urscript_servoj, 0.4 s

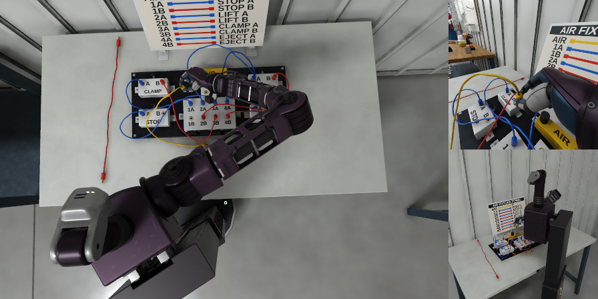R joints 49 95 -96 112 35 19 76, 364 -303 1054, 14 65 -75, 98 1 20, 2, tips 15 29 104, 14 50 105, 5 38 53, -8 36 47, -18 35 43. Torso joints 841. Base. Camera 9 -248 2113, 9 -5 -99, -54 -84 -1
servoj([0.8485, 1.6596, -1.6678, 1.9490, 0.6055, 0.3292, 1.3320])
rq_move(249)
set_thumb([0.015, 0.029, 0.104])
set_index([0.014, 0.050, 0.105])
set_middle([0.005, 0.038, 0.053])
set_ring([-0.008, 0.036, 0.047])
set_little([-0.018, 0.035, 0.043])
set_torso([0.841])
set_base([0.000, 0.000, 0.0000])

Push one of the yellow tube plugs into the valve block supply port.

servoj([0.7240, 1.6375, -1.6654, 1.7324, 0.6093, 0.3785, 1.6220])
rq_move(255)
set_thumb([0.018, 0.052, 0.094])
set_index([0.018, 0.028, 0.095])
set_ring([-0.009, 0.036, 0.047])
